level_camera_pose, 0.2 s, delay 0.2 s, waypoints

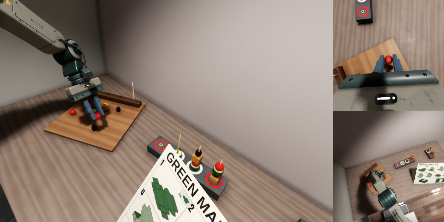R -217 439 527, 39 87 -31, -63 0 -78, 24. Base. Camera 547, 5 61 79, 100 -8 0
R446610382539587469437500422024 B500500500

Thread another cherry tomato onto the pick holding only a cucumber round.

R478600372539587469437500422020
